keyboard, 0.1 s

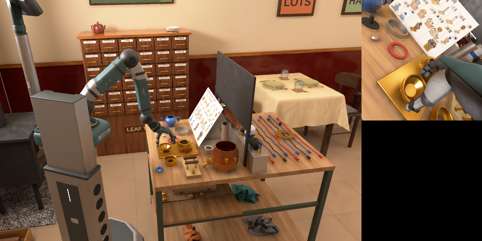R -107 908 1575, 0 100 1, 92 0 40, 82, tips 15 -1 125, 21 95 126, 4 95 126. Base. Camera 974, 0 43 90, 100 1 0

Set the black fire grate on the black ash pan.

> r5 w13 q2 x21 thumb 0 1 0 index 0 -1 0 middle 0 -2 0
